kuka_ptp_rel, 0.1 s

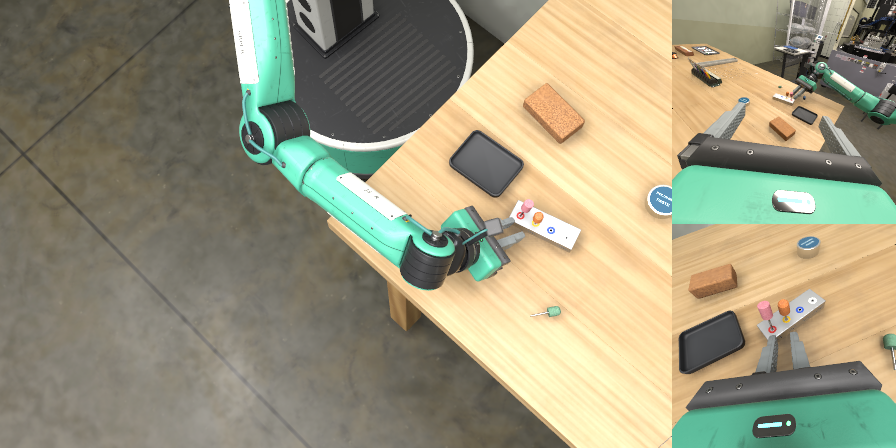R joints 45 30 -22 68 -92 86 -69, 723 -254 29, 14 79 -59, 98 -17 1, 19. L joints 20 14 -2 141 -126 80 -9, 499 116 242, 64 -74 -21, -76 -65 -3, 110. Torso joints 601. Camera 935 -666 1349, -30 14 -94, 64 77 -9

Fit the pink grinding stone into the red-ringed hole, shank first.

R: PTP_REL {A1 -0.03, A2 0.56, A3 0.24, A4 -0.03, A5 0.43, A6 0.37, A7 -0.28}
L: PTP_REL {A1 0.05, A2 -0.03, A3 -0.09, A4 0.05, A5 -0.10, A6 0.04, A7 0.07}
